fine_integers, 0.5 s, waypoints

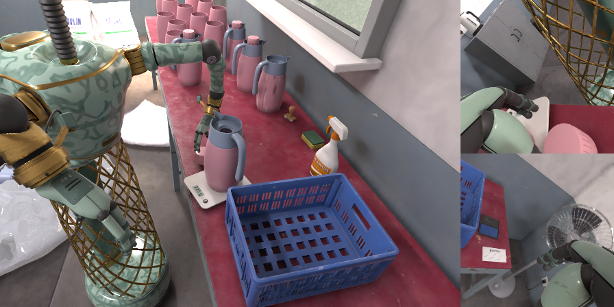R 424 -277 1161, 0 0 -100, 100 0 0, 81, tips 13 -10 103, 18 89 104, 3 90 105. L 227 329 826, 0 0 -100, -9 100 0, 81, tips 13 8 104, 18 -86 105, 4 -87 105. Camera 686 -421 1545, -31 69 -66, 89 46 6
42405,-27680,116121,-22212,-22192,3,8060,1259,-1032,10331,1784,8896,10429,337,8961,10529,22709,32852,82561,1352,-31362,-34,8060,1282,790,10409,1777,-8646,10502,375,-8683,10534

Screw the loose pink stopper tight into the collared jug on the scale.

42434,-27656,116107,-22206,-22181,16,8060,1258,-1031,10331,1785,8895,10429,337,8960,10529,22939,32864,78935,1355,-31430,-80,6316,1291,-706,10715,1773,-7514,10704,376,-8142,10532
